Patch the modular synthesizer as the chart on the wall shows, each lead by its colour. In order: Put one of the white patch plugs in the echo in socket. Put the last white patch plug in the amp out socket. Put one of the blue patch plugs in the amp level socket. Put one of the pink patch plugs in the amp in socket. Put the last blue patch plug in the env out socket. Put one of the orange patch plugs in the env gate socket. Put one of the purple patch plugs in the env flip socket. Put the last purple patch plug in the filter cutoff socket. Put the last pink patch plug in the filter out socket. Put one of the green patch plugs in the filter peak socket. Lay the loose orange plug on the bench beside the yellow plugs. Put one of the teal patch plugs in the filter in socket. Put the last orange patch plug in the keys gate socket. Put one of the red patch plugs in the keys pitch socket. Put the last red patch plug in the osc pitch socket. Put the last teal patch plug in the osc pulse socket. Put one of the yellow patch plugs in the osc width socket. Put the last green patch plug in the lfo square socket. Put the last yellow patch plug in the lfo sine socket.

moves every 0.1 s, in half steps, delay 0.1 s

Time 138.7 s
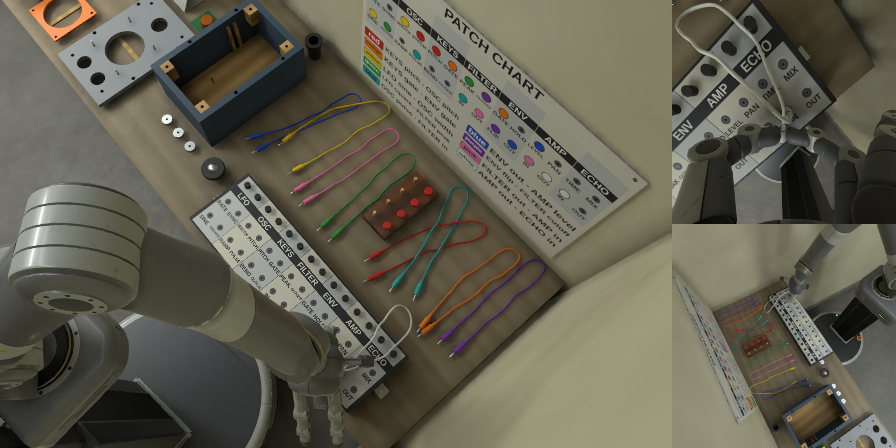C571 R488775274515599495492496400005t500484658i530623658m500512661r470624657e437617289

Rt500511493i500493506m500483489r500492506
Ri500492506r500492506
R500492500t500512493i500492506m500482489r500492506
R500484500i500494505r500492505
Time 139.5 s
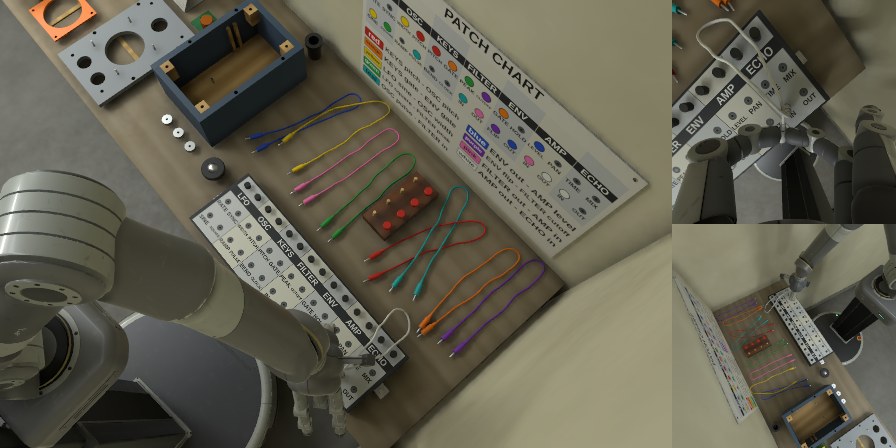C571 R488768274516599495492496400003t500484658i530604673m500511660r470606670e433614291

R504444499t500509495m500487493r500492504
R504448500t500505498i500505497m500493497
R503468501t500506498i500506496m500492497r500496503
R500490500t500507497i500506496m500491496r500498501
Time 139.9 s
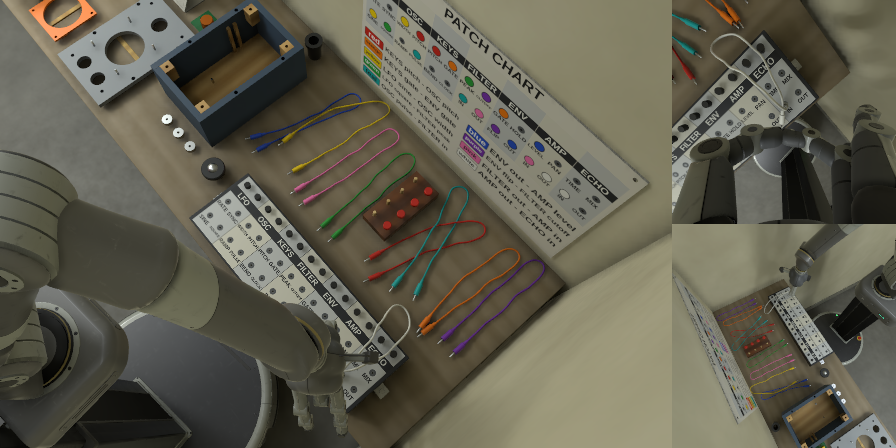C571 R489757274516599495492496400000t500487656i530603673m500506657r470597675e424608293

Ri500506496m500490495r500501500
Rt500508496m500489494r500502499
Rt500509495i500506496m500488493r500503499
R500502500t500508496i500505496m500489494r500503499
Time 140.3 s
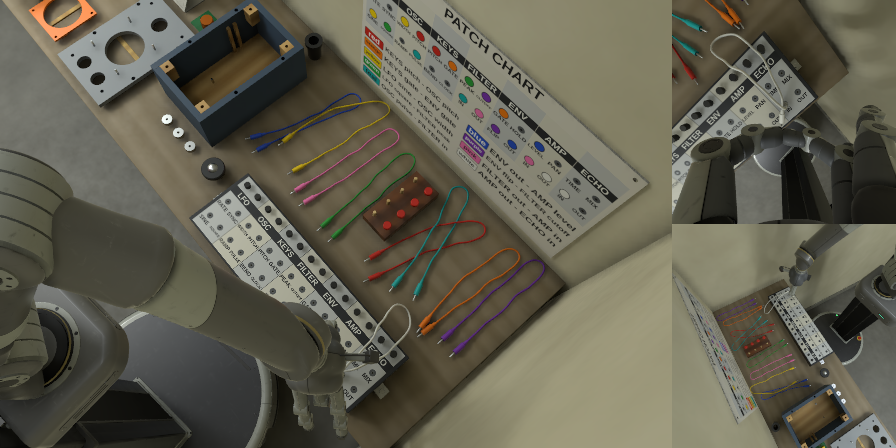C571 R489756274515599495492496400000t500488657i530606672m500506658r470598675e423608293

R500512500t500502498i500510493m500497497r500510495
R502522499t500493500i500516488m500508501r500516490
R502530499501500502500t500489501i500514489m500515502r500520486
R502534499i500506495r500515489
